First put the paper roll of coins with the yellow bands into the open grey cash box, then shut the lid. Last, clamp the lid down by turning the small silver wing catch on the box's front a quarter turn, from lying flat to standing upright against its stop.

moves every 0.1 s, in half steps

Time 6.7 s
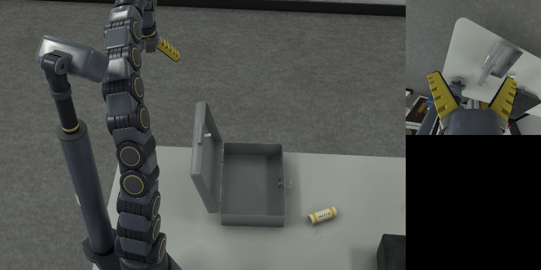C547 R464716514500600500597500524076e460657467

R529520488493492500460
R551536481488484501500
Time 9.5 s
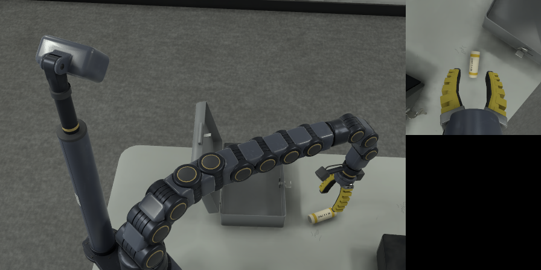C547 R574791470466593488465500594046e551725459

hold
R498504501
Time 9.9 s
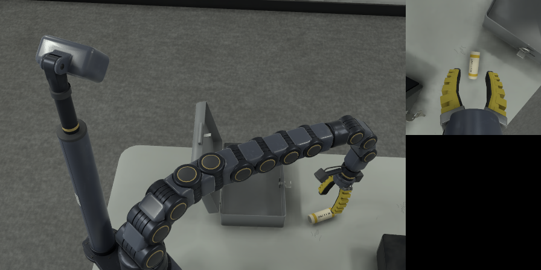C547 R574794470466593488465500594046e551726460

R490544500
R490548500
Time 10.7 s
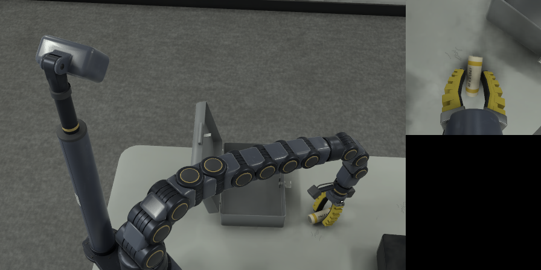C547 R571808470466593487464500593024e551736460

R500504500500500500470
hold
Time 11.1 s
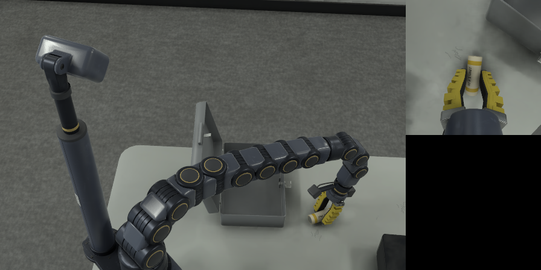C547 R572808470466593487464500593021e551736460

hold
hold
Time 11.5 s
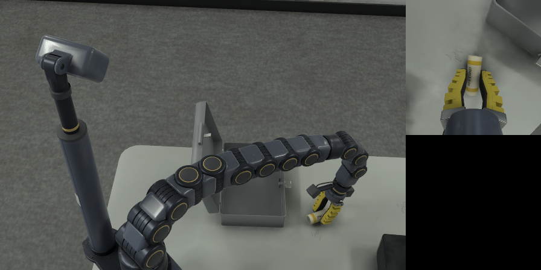C547 R570806470466593487464500593020e551734460

R473444501498480507500
R464436505496462511500
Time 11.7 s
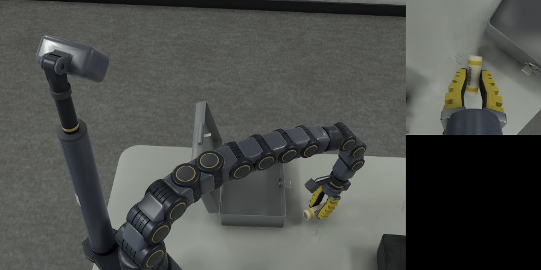C547 R567800470464592482455499589020e549728461

R451436512495448514500
R441442515495442516500
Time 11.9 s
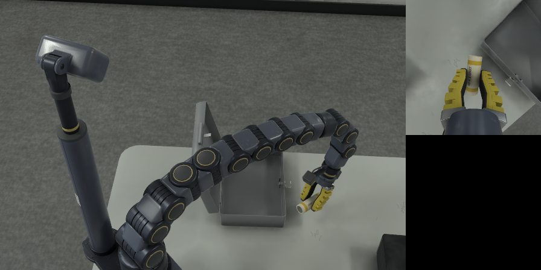C547 R561793472464589473437498578020e546721464

R437450520496438515500
R434460522498438514500
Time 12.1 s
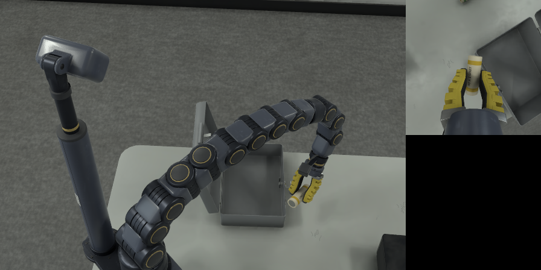C547 R554788474467587464421494560020e542715469

R434466525501438512500
R432474526504436509500
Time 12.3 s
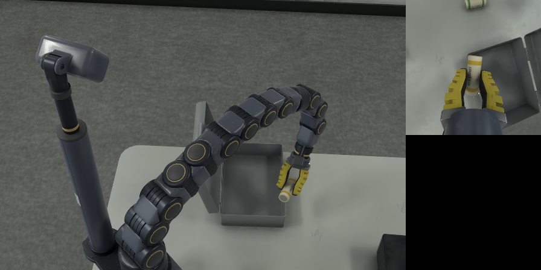C547 R546785476472586458409490540020e535710473

R430482530506436505500
R429492532507438502500
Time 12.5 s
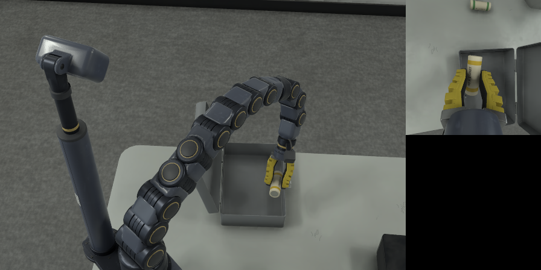C547 R538783480482587455402488516020e526705478

R430508533508440501500
R433524531507444500500
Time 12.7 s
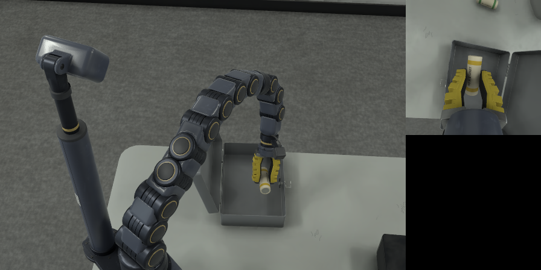C547 R533784483490588454401488499020e517703482

R456532521506458498500
R480532510505474496500
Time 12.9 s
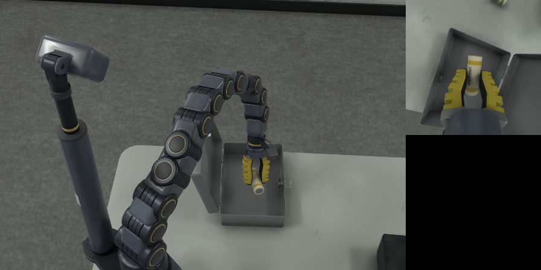C547 R527789485500590456403489479020e510704485

R492522503503486498500
hold
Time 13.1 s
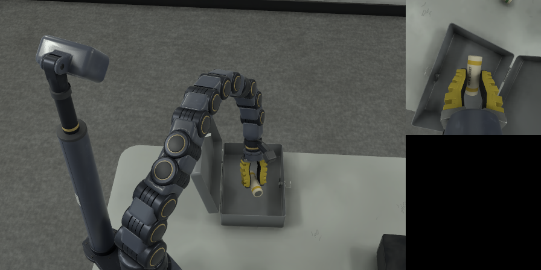C547 R526791485502590456404490475020e508705486

hold
hold
hold
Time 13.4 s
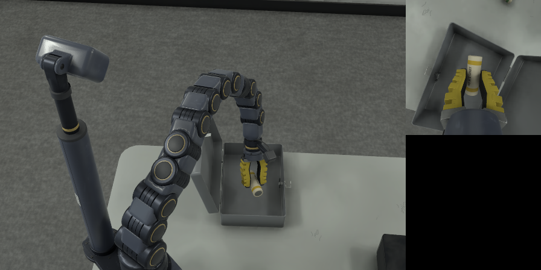C547 R526791485502590456404490475020e508705486

R500514497503492498500
R500530493508482494500
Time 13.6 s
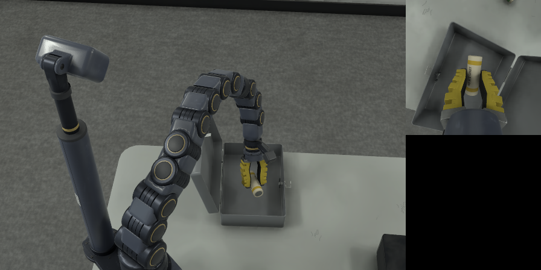C547 R526792485504590458404491473020e507706486

R498538491510476493500
R498542491511476494500
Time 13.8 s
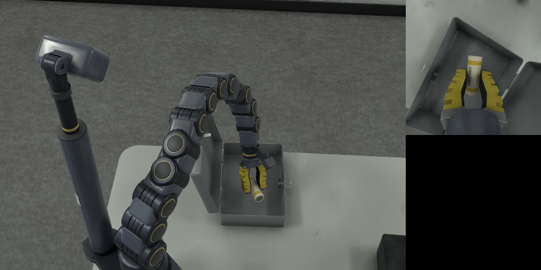C547 R526795484509591460406494466020e505708486

R499540496509480496500
R499536496505486496500
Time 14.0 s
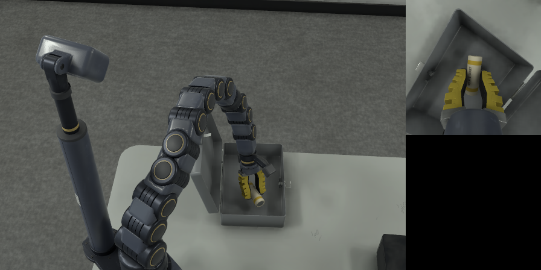C547 R526801483515593466410498457020e503710486

R500530497503492498500
R500524497
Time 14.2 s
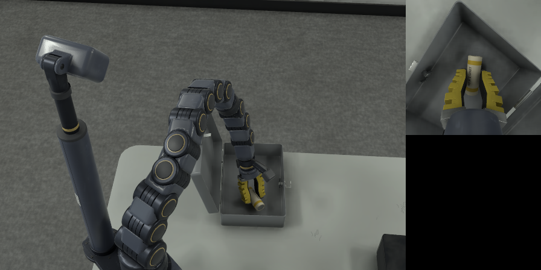C547 R526804483516593467411499454020e503713487

R502516499
R502510499500500500527
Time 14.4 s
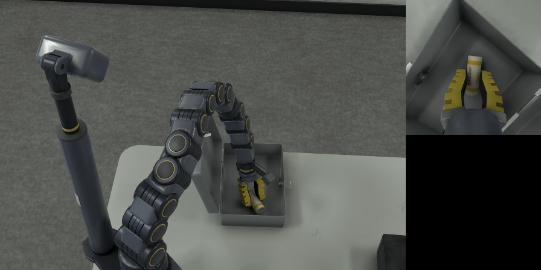C547 R526807483517593467411500454020e503715487

hold
hold
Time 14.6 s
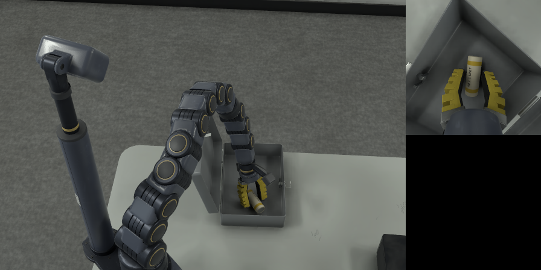C547 R526808483517593467412500453039e504715487

hold
hold
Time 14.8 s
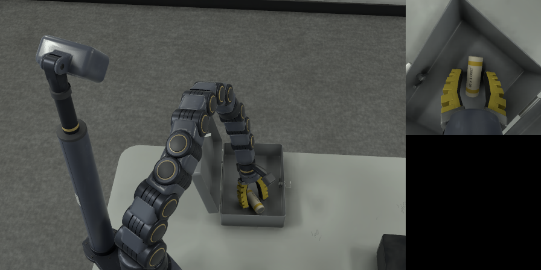C547 R526808483517593467412500453039e504715487

hold
hold
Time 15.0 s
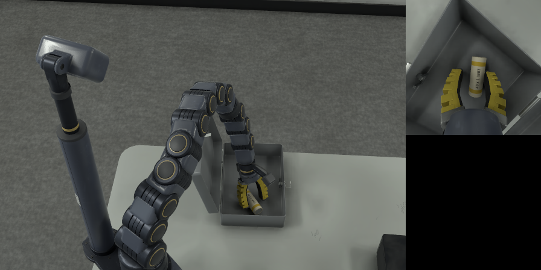C547 R526808483517593467411500453039e504715487

hold
R498480504
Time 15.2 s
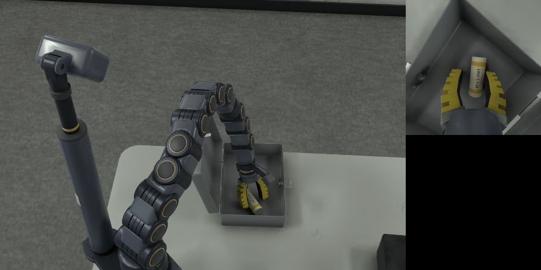C547 R526808483517593467411500453039e504715487

R498458507500498503500
R497438512497488510500
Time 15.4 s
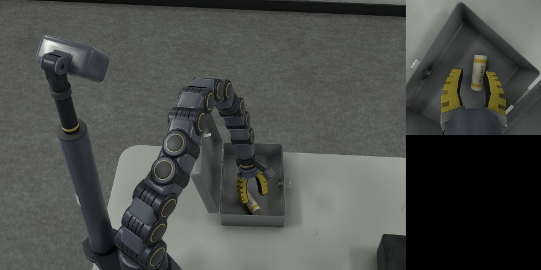C547 R526802484516593467412498452039e503711486

R494426519494476515500
R489418528494462519500
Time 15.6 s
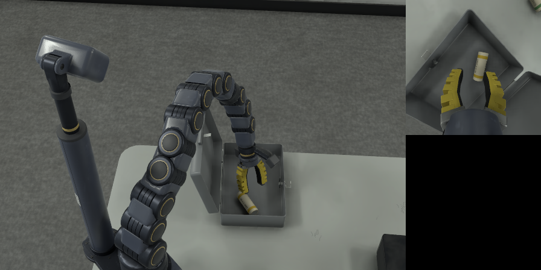C547 R525793486513593467419491442039e503705485

R484412535495452524500
R477412535501446524500
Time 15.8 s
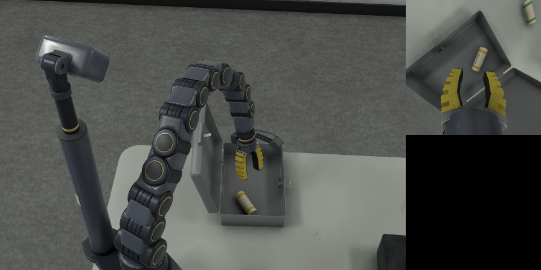C547 R524785490512594468429486432039e501697484

R470416530506444521500
R465414524509444516500
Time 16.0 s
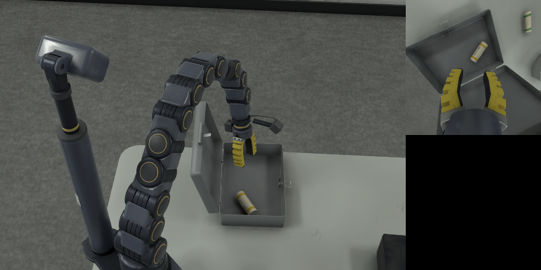C547 R520773494510596475451483415039e499689481

R459416516514444512500
R451422512518448507500
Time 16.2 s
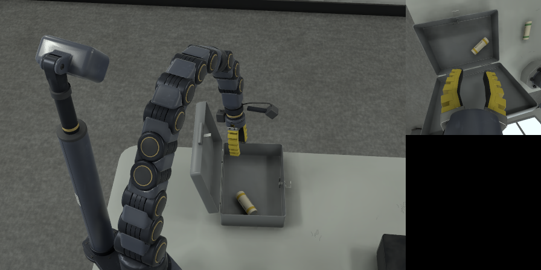C547 R515764495511598483470487405039e495681476

R448432507518454504500
R454456502514468502500
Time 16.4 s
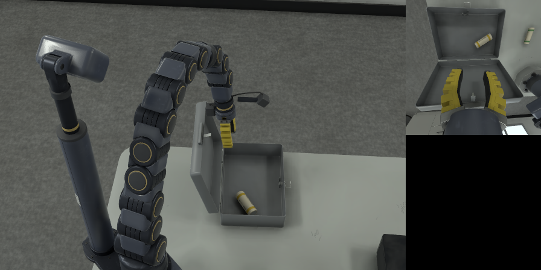C547 R509757496512599491486493401039e490674470

R464478502510482500500
R480492503504492499500
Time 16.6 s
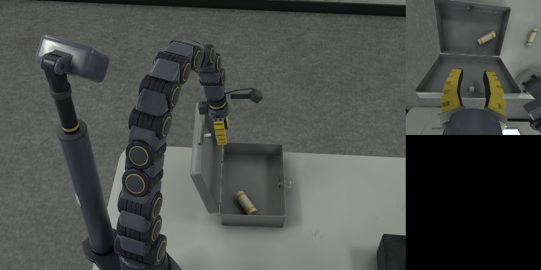C547 R506756496513599495491496400039e487671467

R493498500
hold
R499500498500500500500
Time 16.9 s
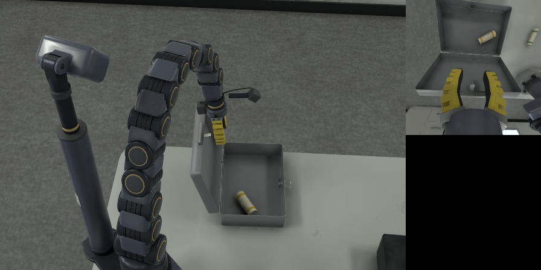C547 R506755496513599495492496400039e486671467

hold
hold
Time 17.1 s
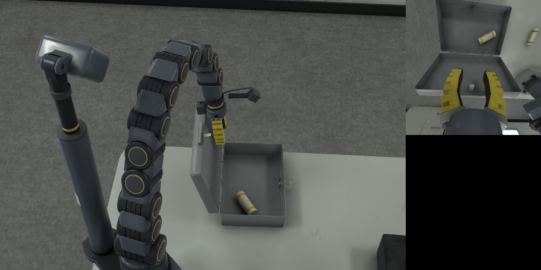C547 R505755496513599495492496400039e486670467

R486506501498500501484
R470510500497500502500
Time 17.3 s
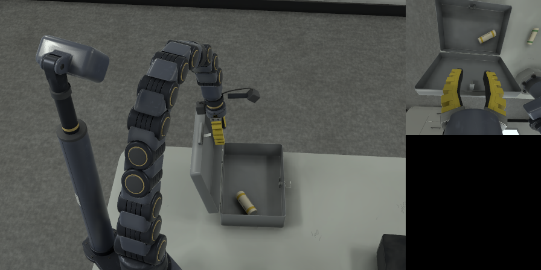C547 R504756496513599495492496400039e485671467

R466510501
R470510503
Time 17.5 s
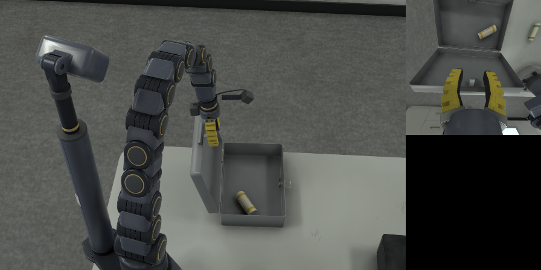C547 R500757496512599494492495400039e483671468

R481506502
R494502502500500500500
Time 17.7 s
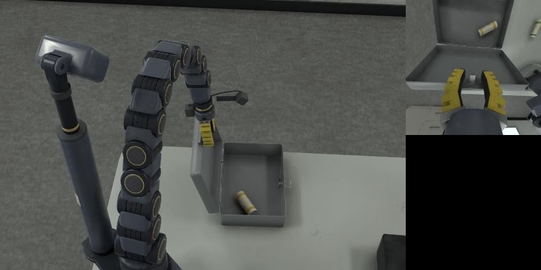C547 R498758496512599494492495400031e481671469

hold
R500498500500500500475
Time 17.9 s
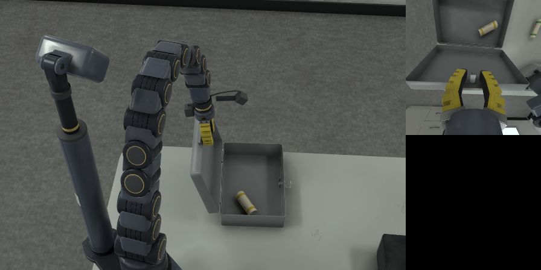C547 R498758497512599493492494400025e481672469

hold
hold
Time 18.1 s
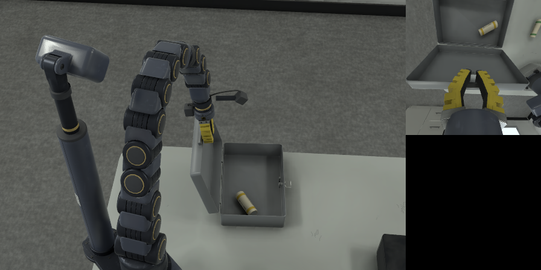C547 R498758497512599494492495400007e481671469

hold
hold
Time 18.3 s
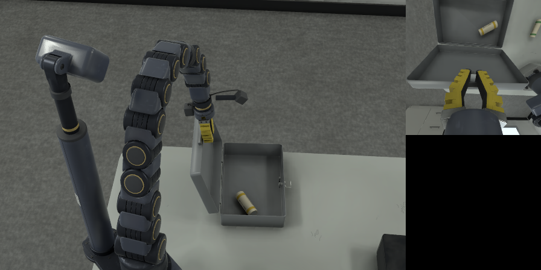C547 R498757497512599494492495400006e481671469

hold
R514502499499500506500
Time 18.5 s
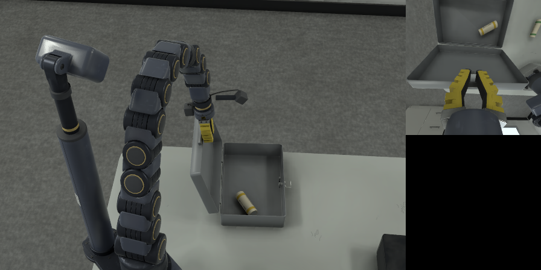C547 R498757497512599494492495400006e481671468

R526500498500500510500
R536500498501500514500
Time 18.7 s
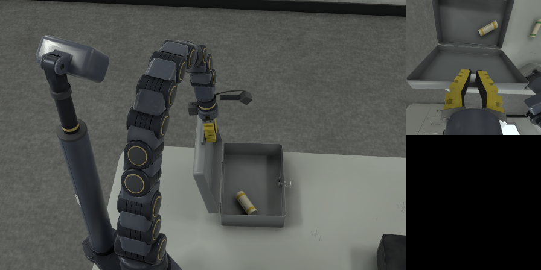C547 R500757496508599494492494400006e485671468

R545502496502500519500
R556504498503500523500
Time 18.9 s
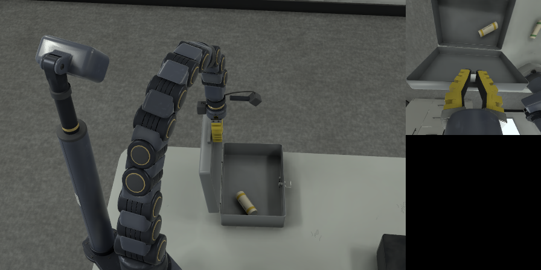C547 R505757496501600494492494400006e493672466

R565508496501500527500
R572516496502500529500
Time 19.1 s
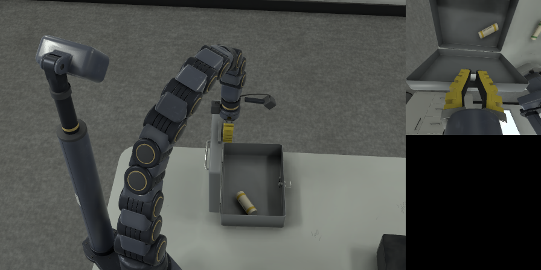C547 R512757496491599495493494400006e503675464

R575524496503500530500
R572530496503500533500
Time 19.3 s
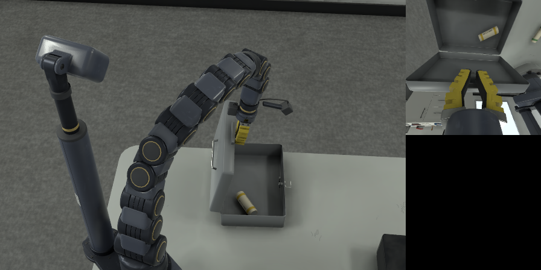C547 R520759495479598496494494400006e513680463

R569538495503502533517
R568544494505502526500
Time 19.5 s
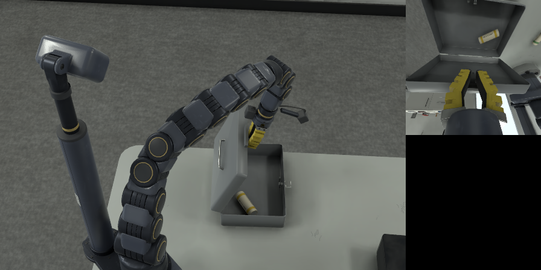C547 R527763495467594497494495400006e521687463

R562548493504502519500
R557552492502502513500
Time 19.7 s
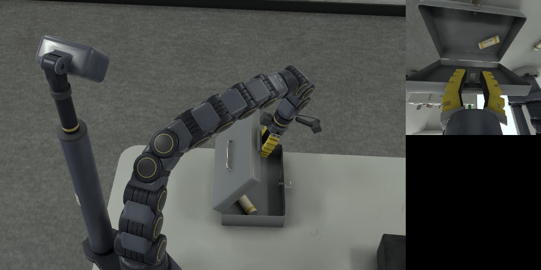C547 R535768494460592499494496400025e526695465

R552556496503500510500
R545560496503500510500
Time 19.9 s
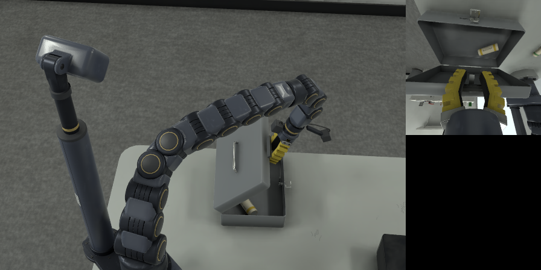C547 R539772493457590500494497400025e530703468

R540564497502502509500e538574514
R536568498502502506500e538566507
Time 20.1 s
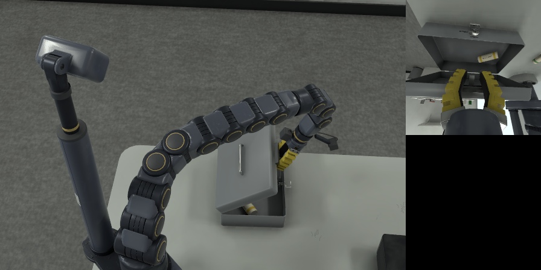C547 R545781493453588501494498400025e534712470

R529568498502502503500e534562502
R522562499503502500500e527550499
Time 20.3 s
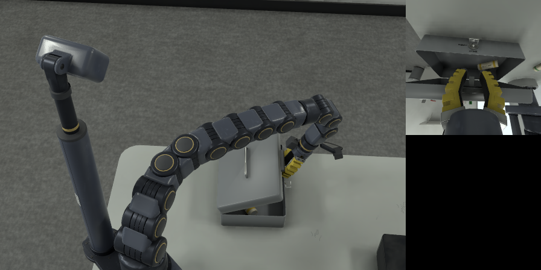C547 R548788493452588502493499400025e538719470

R517554500
R519536498502502499500
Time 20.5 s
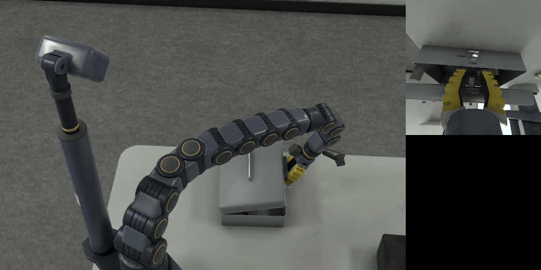C547 R550794493452588503493499400025e540724470

R522520499e516522495
R520514500500500497500e516514495
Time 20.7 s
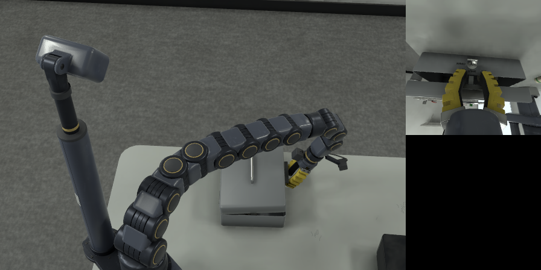C547 R553797493452588503493500400025e542727469

R512518499e510514497
R503514500
